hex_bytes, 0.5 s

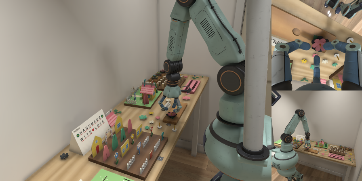R 170 559 1011, -1 100 0, -53 0 -85, 38, tips 0 -26 132, 23 13 132, -24 14 132. Base. Camera 616, -2 39 92, 100 5 0

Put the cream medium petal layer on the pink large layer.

6A558577C8027FCC62BA68008008008008008008097F27FE800800800
